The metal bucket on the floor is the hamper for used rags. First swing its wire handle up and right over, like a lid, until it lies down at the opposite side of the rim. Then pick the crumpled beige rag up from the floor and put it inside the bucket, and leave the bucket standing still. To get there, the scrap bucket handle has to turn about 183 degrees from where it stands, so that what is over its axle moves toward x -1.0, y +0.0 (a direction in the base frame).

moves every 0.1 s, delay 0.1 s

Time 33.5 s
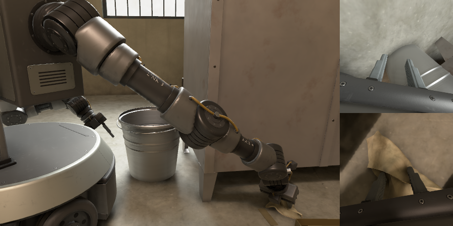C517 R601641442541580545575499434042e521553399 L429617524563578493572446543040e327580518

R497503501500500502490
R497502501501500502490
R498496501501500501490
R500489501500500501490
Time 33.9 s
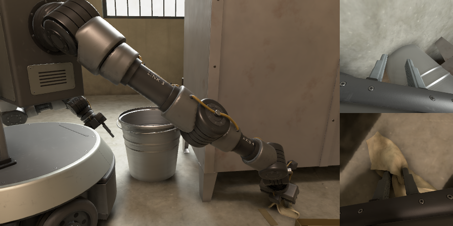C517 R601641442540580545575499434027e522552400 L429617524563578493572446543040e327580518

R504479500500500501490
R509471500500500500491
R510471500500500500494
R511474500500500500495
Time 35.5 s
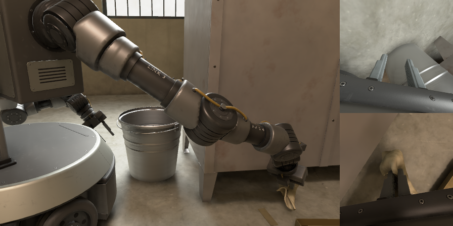C517 R605624442540580545575500434008e524546391 L429614524562578493572446543040e327578518

R500475500e500477498 L500475501e500477501
R499472499e500477496 L500472500e501476503
R499472500e500476496 L500472500e501475504
R500474500e500476499 L500474500e500476501
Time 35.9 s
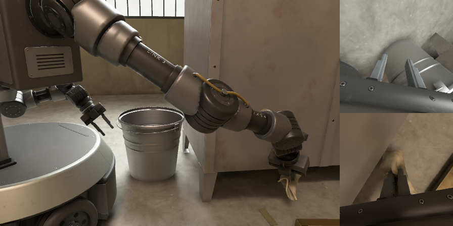C517 R605613442540580544575500434008e523535389 L429602524563578493572446543040e327566519

R500476500e500477501 L500477500e500477500
R500476500e500477501 L500477499e500477500
R500475500e501476500 L500476500e500477500
R500478500e501476501 L500478500e499477499
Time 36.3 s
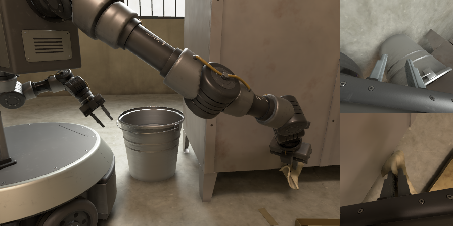C517 R605603442540580545575500434008e523525389 L429593524562578493572446543040e327557519

R500478500e500477501 L500478500e499477499
R500476500e500477501 L500477500e499477500
R500475500e500477499 L500475500e500477501
R500477500e501477500 L500476500e500477500
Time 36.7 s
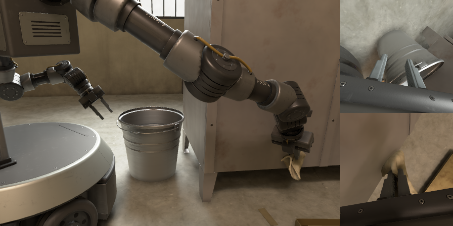C517 R605594442540580545575500434008e523516389 L429583524562578493572446543040e327547519

R499479500e500477501 L500478500e499478499
R500478501e500477501 L500478500e499478499
R500476500e500477500 L500477500e500477500
R500475500e500477500 L500476500e500477501
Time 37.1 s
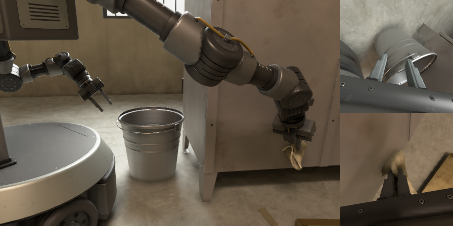C517 R605585442540580544575500434008e523507389 L429574524563578493572446543040e327538519

R500476500e500477500 L500476500e500477500
R500477500e501477500 L500477500e499477500
R500478500e501477500 L500478500e499478500
R500478500e500478500 L500479500e499478500
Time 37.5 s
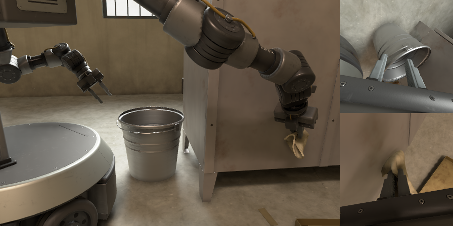C517 R605575442540580544575500434008e523497389 L429565524563578493572446543040e327529519

R500477500e500477501 L500477500e500478500
R499477500e500477501 L500477500e500477499
R500478500e500477501 L500477500e499477499
R500477500e500477501 L500477500e499477499
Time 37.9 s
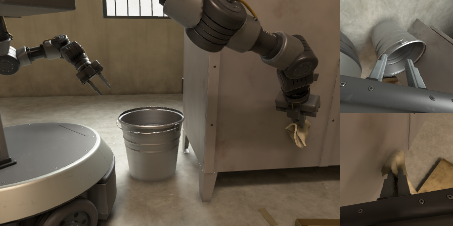C517 R605567442540580544575500434008e523490389 L429557524562578493572446543040e327522519

R500477500e500477501 L500478500e499477499
R500479500e500477502 L500480500e499478497
R500483500e501478505 L500484500e498479495
R500487500e501483504 L500487500e498485497
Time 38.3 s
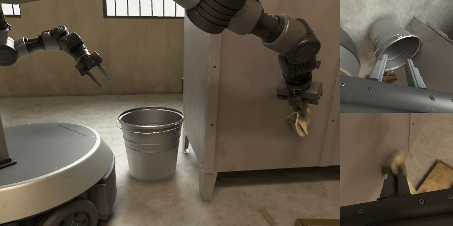C517 R605558442540580544575500434008e523479391 L429547524562578493572446543040e327510518

R500492500e500490502 L500491500e499491499
hold
hold
R500499500
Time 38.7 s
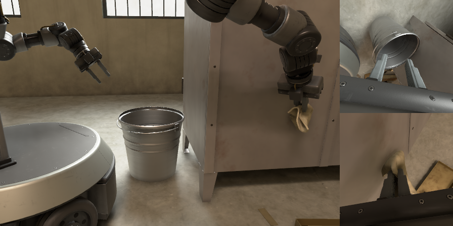C517 R605555442540580545575500434008e523476391 L429544524562578493572446543040e327508517

hold
hold
hold
hold
R490496492500498500500
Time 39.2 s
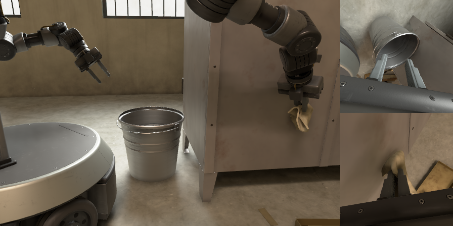C517 R605555442540580544575500434008e523476391 L429544524562578493572446543040e327508518

R479492483500496500500
R468488473500495500500
R461486470500493501500
R453485468499492501500e477494437
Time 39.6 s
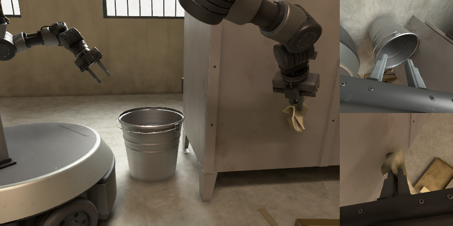C517 R594551433537581546579499438008e517478371 L429544524562578493572446543040e327508518

R448483467499491501500e475488437
R443484469499490500500e474483440
R442484473499489500500e475478445
R439485480499489501500e475478453
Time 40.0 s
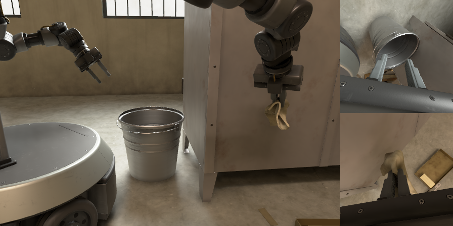C517 R575545422532582548585498448008e509474352 L429544524562578493572446543040e327508518

R437486486499488501500e476480461
R436487495499488500500e477485469
R436490503499488500500e480490477
R436492514499488501500e486496486
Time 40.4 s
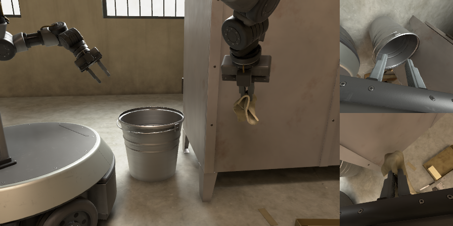C517 R550540418524583551592497461008e499466335 L429544524562578493572446543040e327508517

R439493523498487501500e493502496
R441495532498488500500e500509506
R446497538499489500500e505516515
R451500544499490501500e511524525
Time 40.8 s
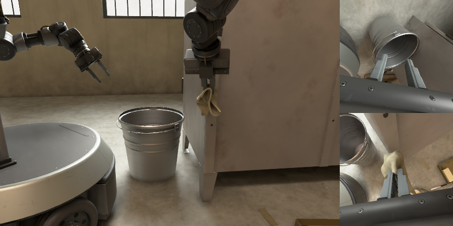C517 R523537430515584552598496478007e496468334 L429544524562578493572446543040e327508518

R456501548499490501500e513530535
R459502551499490500500e513535545
R462503553499491500500e511538553
R465503556499492501500e510539560
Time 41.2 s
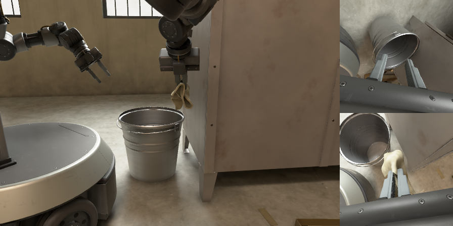C517 R506538450508585552600496491007e501482351 L429544524562578493572446543040e327508518

R468504557499492501500
R470505558499492500500
R472505559499493500500
R474506559499493500500e505515568
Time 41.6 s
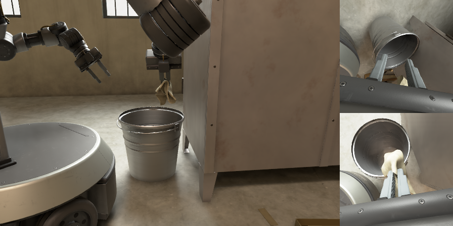C517 R494540473502586552600496501007e502496378 L429544524562578493572446543040e327508518

R475506560499493501500
R477507560499494500500
R478511559499495500500
R482524550500495500500
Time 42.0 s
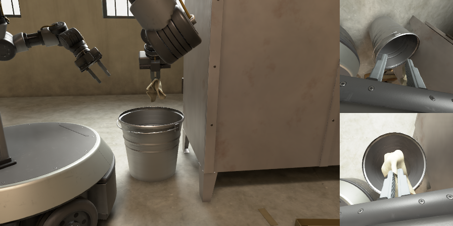C517 R484544498498586550600497509007e500500404 L429544524562578493572446543040e327508518

R487537537500496500500
R493549519 L500500500
R497555507
R500559498
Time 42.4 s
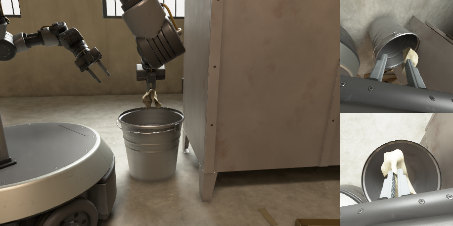C517 R480561508496587549599497513007e493504410 L429544524562578493572446543040e327508518

R501560497
R501559496e484508501
R501558497e483508507
R501554496e486505513
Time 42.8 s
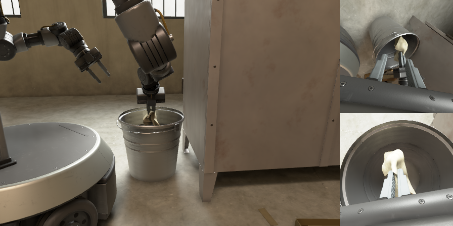C517 R480585508496587550599497513007e487507411 L429544524562578493572446543040e327508518

R501548497e492501518
R502539497e493500518
R502530498500500500500e495500517
R500516498e497499510
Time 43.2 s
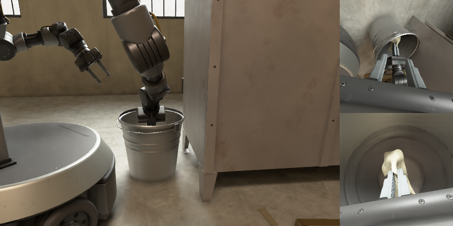C517 R480600507496587550599497513007e484507417 L429544524562578493572446543040e327508518

hold
R500500499
hold
hold
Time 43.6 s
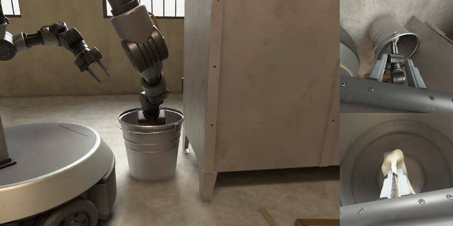C517 R480603507496587550599497513007e484507419 L429544524562578493572446543040e327508518

R500500500
R500501500500500500540
R500501500500500500540
R499501500500499500540
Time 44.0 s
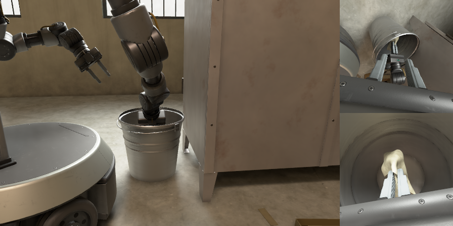C517 R480603507496587550599497512018e483507420 L429544524562578493572446543040e327508518

R499501500500499500532
R500496500
R500485500
R501474500
